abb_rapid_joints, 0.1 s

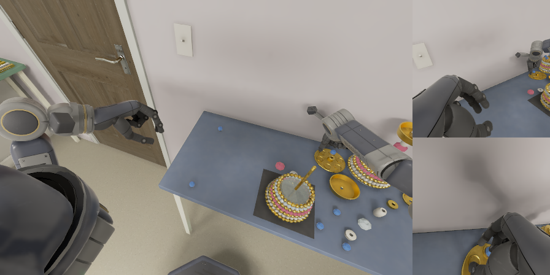R joints 20 76 -98 40 49 -60 76, 708 -265 30, 0 0 -100, 77 -64 0, 17, tips 15 24 124, 15 69 125, 7 44 74, -10 40 66, -21 39 60. L joints 88 37 -34 127 93 -101 9, 342 262 282, 17 -54 -82, -94 17 -30, 19, tips 15 -30 124, 24 -64 125, 6 -64 125, -10 -40 66, -21 -40 59. Torso joints 592. Base. Camera 106 28 629, 60 23 -76, 36 -93 0
T_ROB_R: MoveAbsJ [19.8,75.6,-97.6,39.6,49.0,-60.0,76.1], vmax, fine, tool0;
T_ROB_R: g_MoveTo 17.2;
T_ROB_R: Set_thumb [14.8,24.1,124.5];
T_ROB_R: Set_index [15.2,68.6,125.4];
T_ROB_R: Set_middle [6.6,44.1,74.1];
T_ROB_R: Set_ring [-10.1,40.3,66.2];
T_ROB_R: Set_little [-21.1,39.3,60.0];
T_ROB_L: MoveAbsJ [88.1,36.6,-33.9,127.2,92.6,-100.6,9.2], vmax, fine, tool0;
T_ROB_L: g_MoveTo 19.4;
T_ROB_L: Set_thumb [15.1,-29.6,123.9];
T_ROB_L: Set_index [24.2,-63.8,125.3];
T_ROB_L: Set_middle [5.9,-64.2,125.0];
T_ROB_L: Set_ring [-9.7,-40.3,65.8];
T_ROB_L: Set_little [-20.9,-39.5,59.1];
Set_torso [591.5];
Set_base [0.0,0.0,0.0];

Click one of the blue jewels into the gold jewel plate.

T_ROB_R: MoveAbsJ [21.1,75.3,-97.4,39.6,48.8,-59.3,75.1], vmax, fine, tool0;
T_ROB_R: g_MoveTo 16.7;
T_ROB_R: Set_thumb [15.5,25.1,124.1];
T_ROB_R: Set_index [15.0,68.8,125.4];
T_ROB_R: Set_middle [6.6,44.0,74.2];
T_ROB_R: Set_ring [-10.2,40.3,66.5];
T_ROB_R: Set_little [-20.8,39.3,60.1];
T_ROB_L: g_MoveTo 19.5;
T_ROB_L: Set_index [24.2,-64.2,125.4];
T_ROB_L: Set_ring [-9.7,-40.3,65.9];
T_ROB_L: Set_little [-21.5,-39.5,58.5];
Set_base [0.1,0.0,0.0];
